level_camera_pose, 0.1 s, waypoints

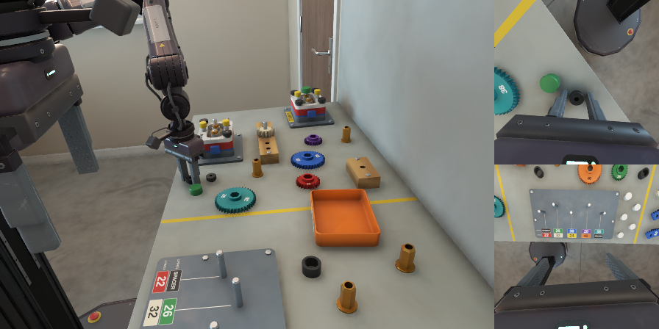R -180 157 253, 0 100 0, 14 0 -99, 110. L -194 456 760, 0 100 -1, -75 0 66, 36. Base. Camera 470, -4 49 87, 100 9 0
R455539313500600500514500401110 L451614440500600499425500566036 B500500500

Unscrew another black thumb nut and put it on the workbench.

L452611440500600499425500566036
